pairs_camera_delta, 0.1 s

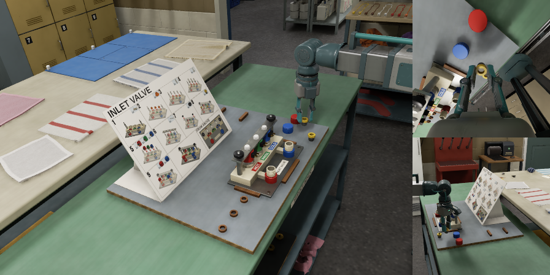R 336 -71 1203, 9 84 54, 99 -12 1, 23. Camera 709, -9 -84 -54

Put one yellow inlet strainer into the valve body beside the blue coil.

position x=-33 y=+9 z=-54 rotation rx=-2.0 ry=-18.4 rz=-11.9 grip=-6
